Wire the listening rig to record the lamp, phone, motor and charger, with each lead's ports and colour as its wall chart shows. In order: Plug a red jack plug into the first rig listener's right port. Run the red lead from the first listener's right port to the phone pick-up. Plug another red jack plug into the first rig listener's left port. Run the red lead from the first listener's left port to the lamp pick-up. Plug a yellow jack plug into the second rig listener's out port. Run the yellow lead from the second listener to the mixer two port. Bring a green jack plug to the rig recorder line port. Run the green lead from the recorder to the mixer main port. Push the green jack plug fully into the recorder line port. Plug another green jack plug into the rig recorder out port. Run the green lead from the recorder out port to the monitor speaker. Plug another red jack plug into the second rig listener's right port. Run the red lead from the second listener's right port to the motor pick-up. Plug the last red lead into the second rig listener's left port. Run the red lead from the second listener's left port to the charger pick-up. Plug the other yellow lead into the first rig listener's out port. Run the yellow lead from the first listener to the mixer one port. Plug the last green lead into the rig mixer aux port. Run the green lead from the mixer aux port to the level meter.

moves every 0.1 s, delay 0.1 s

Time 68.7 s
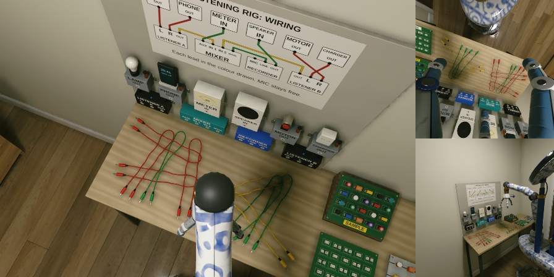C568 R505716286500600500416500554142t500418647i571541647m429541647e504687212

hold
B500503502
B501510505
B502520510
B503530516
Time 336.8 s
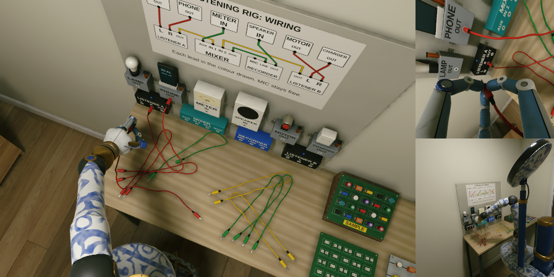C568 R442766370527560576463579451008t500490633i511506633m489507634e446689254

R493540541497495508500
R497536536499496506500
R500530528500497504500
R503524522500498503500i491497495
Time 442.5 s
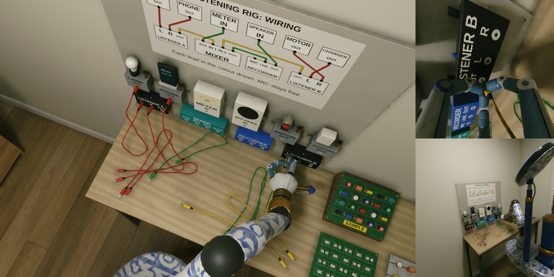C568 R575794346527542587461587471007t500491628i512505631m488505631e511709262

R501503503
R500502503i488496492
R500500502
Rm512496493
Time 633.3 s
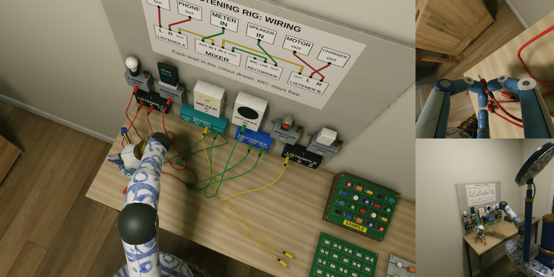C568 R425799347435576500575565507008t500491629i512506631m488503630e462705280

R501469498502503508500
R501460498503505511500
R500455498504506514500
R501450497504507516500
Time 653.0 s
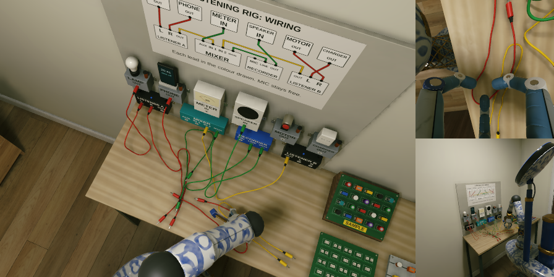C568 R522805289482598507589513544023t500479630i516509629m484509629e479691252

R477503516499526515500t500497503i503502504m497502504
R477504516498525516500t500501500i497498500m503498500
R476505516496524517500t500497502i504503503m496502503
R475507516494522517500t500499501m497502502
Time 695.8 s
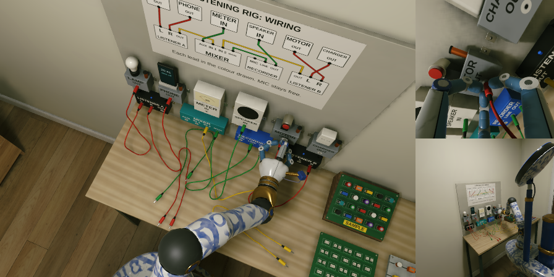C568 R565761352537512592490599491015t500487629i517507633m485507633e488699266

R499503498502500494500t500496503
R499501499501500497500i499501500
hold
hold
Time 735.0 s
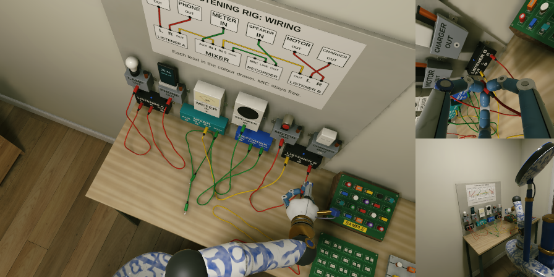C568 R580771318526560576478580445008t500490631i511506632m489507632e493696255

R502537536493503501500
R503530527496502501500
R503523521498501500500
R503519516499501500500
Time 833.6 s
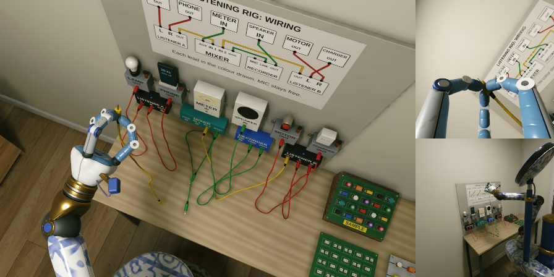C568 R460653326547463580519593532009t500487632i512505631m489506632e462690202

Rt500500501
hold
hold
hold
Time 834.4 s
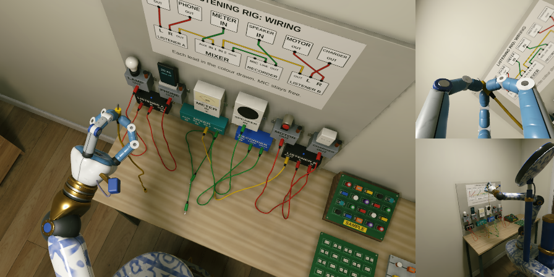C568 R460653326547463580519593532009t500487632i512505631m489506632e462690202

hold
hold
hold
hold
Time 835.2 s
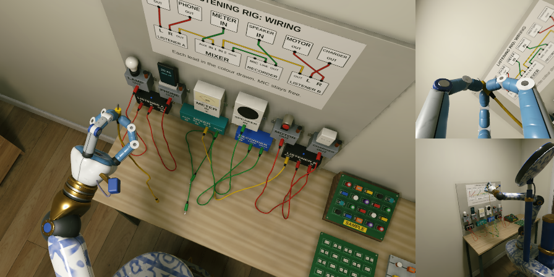C568 R460653326547463580519593532009t500487632i512505631m489506632e462690202

hold
hold
hold
Rm516498489
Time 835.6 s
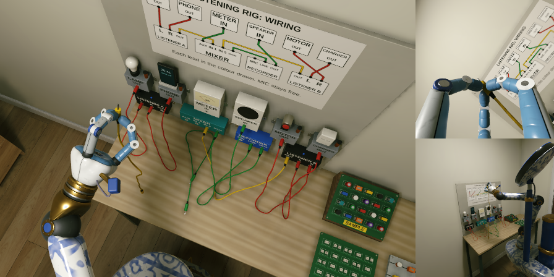C568 R460653326547463580519593532009t500487632i512505631m489506632e462690202

hold
hold
hold
Rt500501500
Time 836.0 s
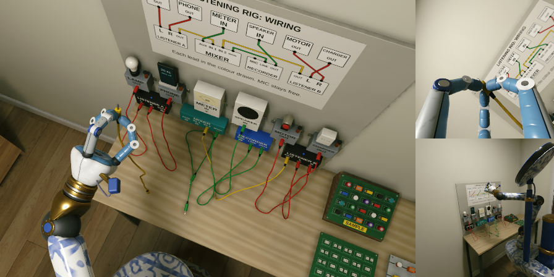C568 R460653326547463580519593532010t500487632i512505631m489506632e462690202

hold
hold
hold
hold
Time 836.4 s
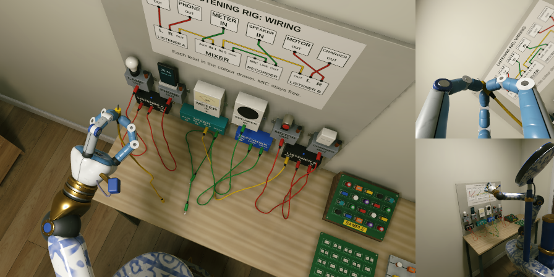C568 R460653326547463580519593532009t500487632i512505631m489506632e462690202

hold
hold
hold
hold
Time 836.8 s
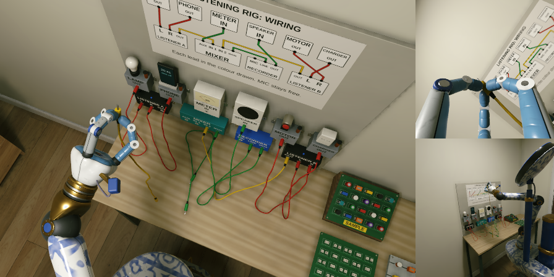C568 R460653326547463580519593532009t500487632i512505631m489506632e462690202

R502500499
R513500492500504500500
R524499484500507500500
R529500481500509500500
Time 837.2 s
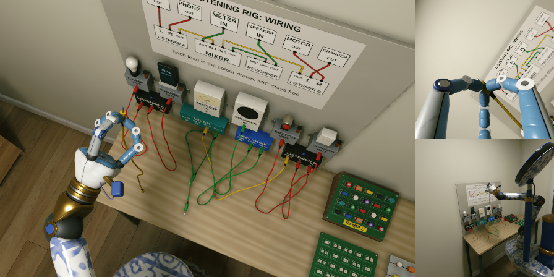C568 R464653323550463578520593531009t500487632i512505631m489506632e462691200

R530500481500510500500
R530500482500510500500
R531500481500511501500
R530502480500512501500
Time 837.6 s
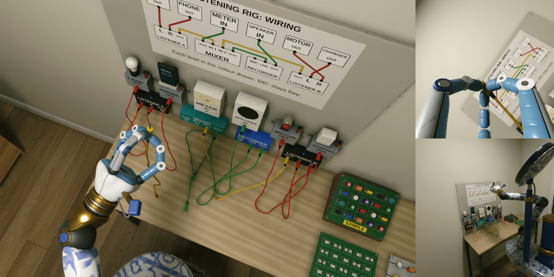C568 R478653314560462570525593528009t500487632i512505631m489506632e462693194

R530504481500512500500
R530505481500512500500
R530506480500513501500
R529509481500513501500m516498490
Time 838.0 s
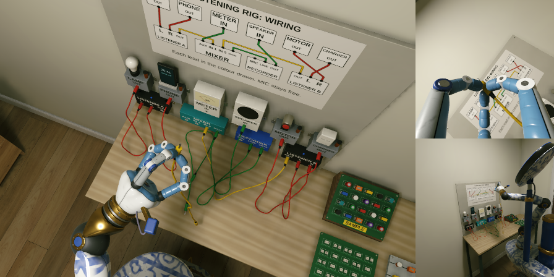C568 R491655305572463558529593523009t500487632i512505631m489506632e460695190

R530513481500513500500
R530515481500514500500
R526515483500513500500
R510518495500505501500
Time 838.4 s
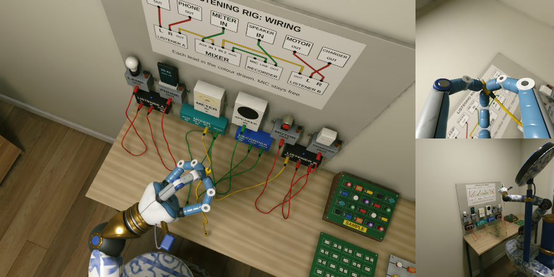C568 R504661296582463543533593517009t500487632i512505632m489506632e457696188

R492521507500497501500
R481523513499496501500
R476525515498498501500i482497486
R470529519496499502500
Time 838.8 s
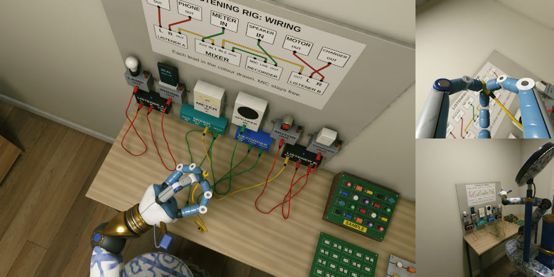C568 R500670299582463545532593517009t500487632i512505631m489506632e457696189

R465534522494498503500
R462537524491498503500
R460538524490498504500
R460539524489497504500
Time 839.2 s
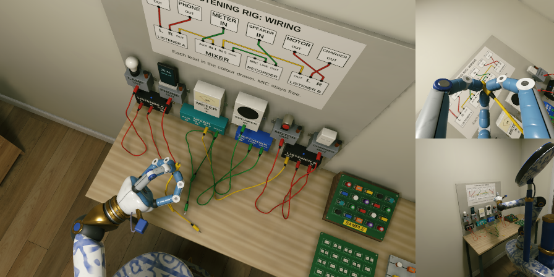C568 R484686308582471550529595508009t500487632i511505631m489506632e457692198

R460539524488496505500
R460539524487496505500t500501499
R460538524486497505500
R461539525486496505500
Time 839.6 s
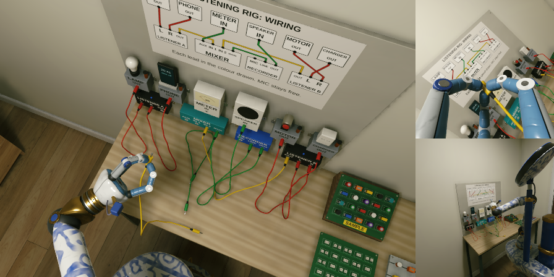C568 R466704319580486558523597491009t500487632i511505631m489506632e458688215

R461539526486496506500
R464540527485496506500t500501500
R469543529485496506500
R477545532485495505500
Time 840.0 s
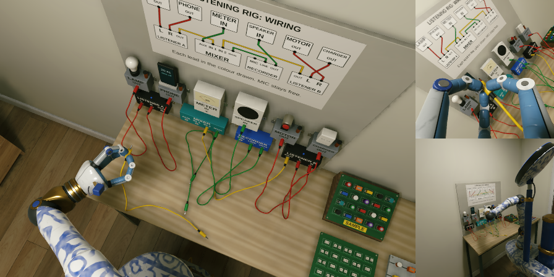C568 R450722330578506563516594471009t500487632i511505631m489506632e459687238

R485547534485495505500
R494549536485495506500
R502549537485495506500
R507548538486495505500
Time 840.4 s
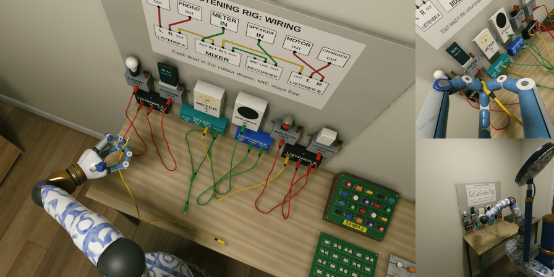C568 R444744345573526564511587452009t500487632i511505631m489506632e458693258

R510547538487496505500
R512547538487496505500
R512546538488495505500
R513546539489496505500
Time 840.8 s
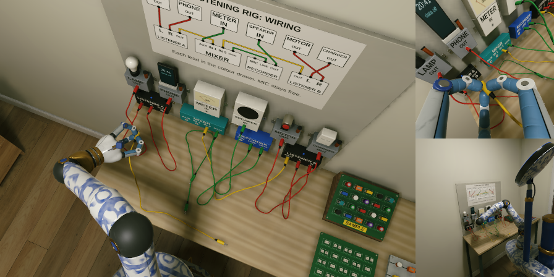C568 R448765361567544560508576435009t500487632i511505631m489506632e460700273

R514545541490496504500
R514539539492496504500
R514533535494497503500
R513525530496498502500
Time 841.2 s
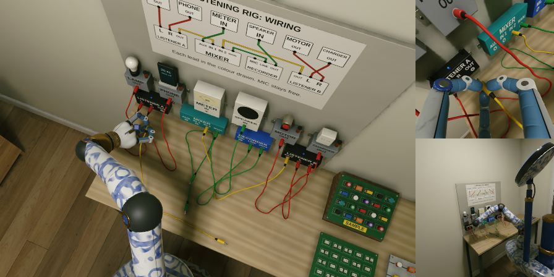C568 R453785378562556555506566425009t500487632i511505631m489506632e463712288

R511519525497498502500
R510513520
R508510517
R505506510500499500500
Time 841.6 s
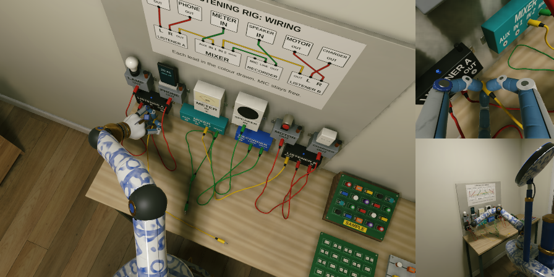C568 R457793388560560553506563422009t500487632i511505631m489506632e465721295

hold
hold
hold
hold
R500499500
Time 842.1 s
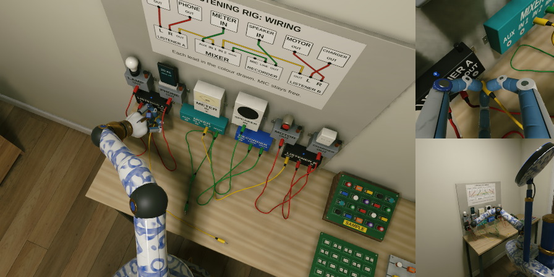C568 R458794389559560553507563422009t500487632i511505631m489506632e465722296

hold
R501501500502498499500i483497486
R502503501504496498500i483498487m515498491
R503504501506495497500
R504504501507494497500i484498487
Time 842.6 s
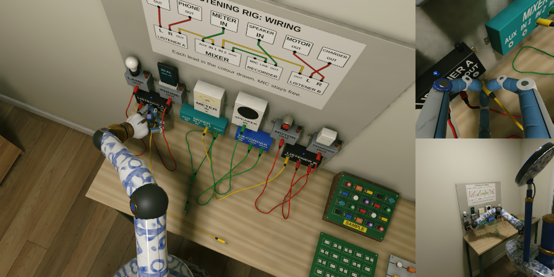C568 R459795390558557558511565425009t500487632i511505632m489506632e465722296

R503503501505495498500
Rm514498491
Rt501500500i484498488
hold
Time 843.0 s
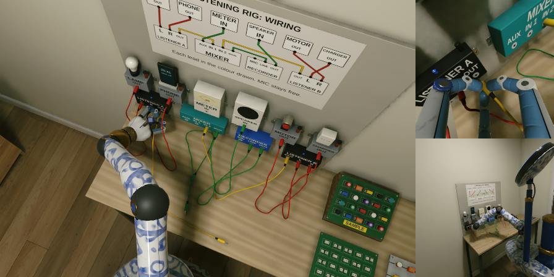C568 R460796390557551564517569430009t500487632i511505631m489506632e466720295

hold
R502501501500499500500
R503502503499498499500
R502501504
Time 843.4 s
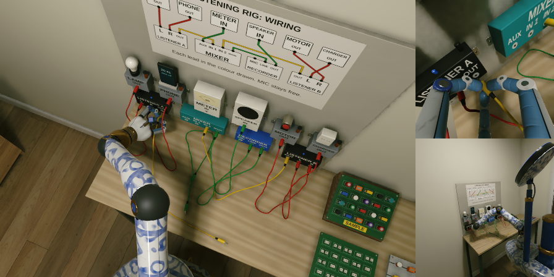C568 R460796391556552565518569430010t500487632i511505631m489506632e466720295

R501499504500499500500
R501498503
R501498503
hold
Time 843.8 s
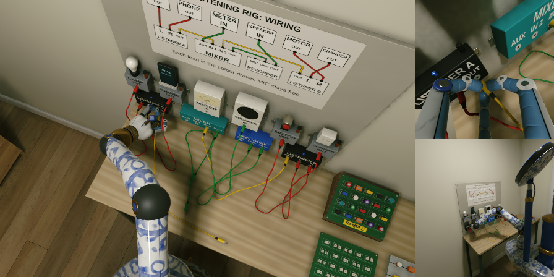C568 R461796392555552565519569430010t500487632i511505631m489506632e467721295

hold
hold
R499499498505504500500
R497498495510507499500
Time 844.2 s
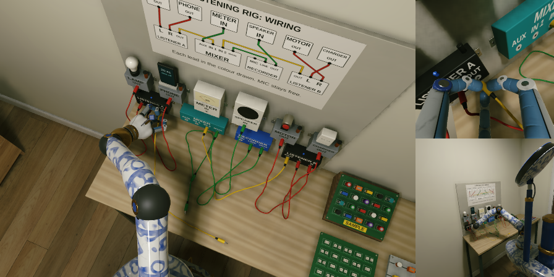C568 R460796392556551565518569430010t500487632i511506631m489507632e467721295

R497499495508505499500
hold
hold
hold
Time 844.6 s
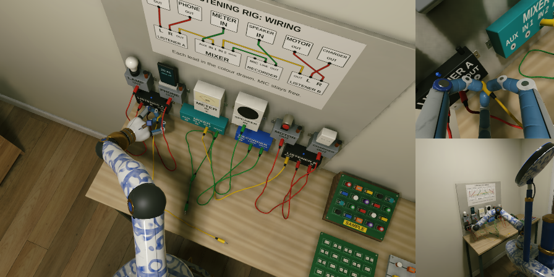C568 R460795391560544566515575436010t500487632i511506631m489507632e464722296

hold
hold
R501500501498502500500
R502500502497504501500
R502500503
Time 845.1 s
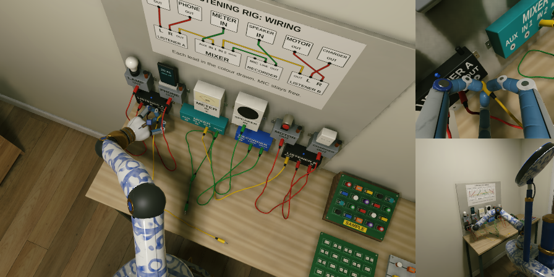C568 R460795391562546564513574434010t500487632i511506631m489507632e463722296

R502499503500501501500
R501499503
R500498503t500508494i487494491m513492491
hold
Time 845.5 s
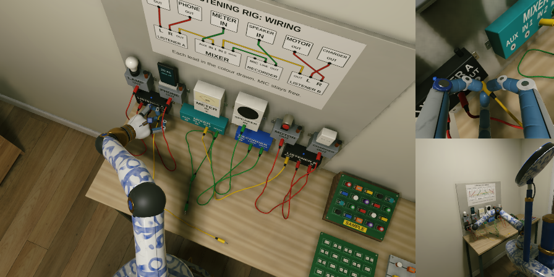C568 R461795392562547563511574433010t500487632i511506631m489507632e463723297

Rt500506496
Ri487494491
Rm514493491
hold
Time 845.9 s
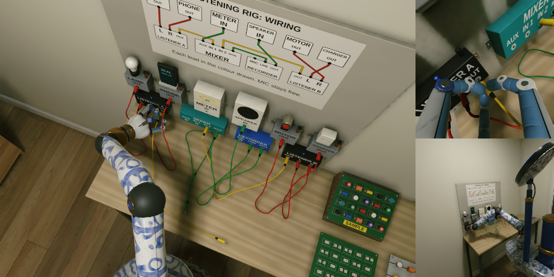C568 R460795392562547563511574433006t500492628i512505632m488506632e463723297

R500498502504498498500i486494491
R500497502508495497500
R500497502509494496500
R501498501509494496500m514493490
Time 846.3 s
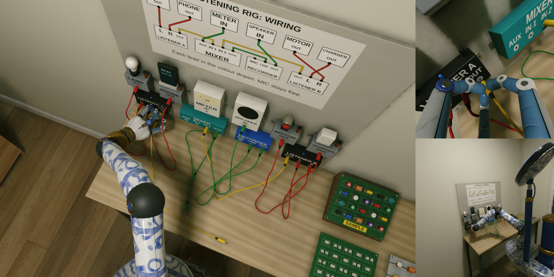C568 R460794392560541569517578440006t500493628i512505632m489506632e463723296

R502499502t500503499
R503499504502499499500
R503498505m515493490
Rt500503499i486494490
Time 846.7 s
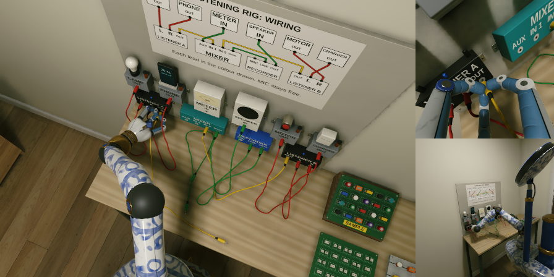C568 R460794393558534574522581445006t500493628i512504633m488505633e463722296

R503500502i486494491m514493491
R503501503t500502499
Ri487495491m513494491
R502499502t500502500i488495492m513494492
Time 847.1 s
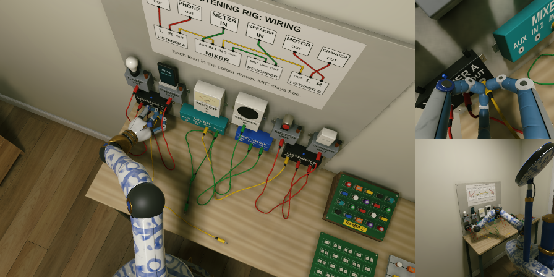C568 R460794394558534574522581445006t500492629i512504633m488505633e463723296

Rt500501500i489496493m512495493
Rm511495494
Rt500500501i490497494m510496494
Ri491497495m509496495
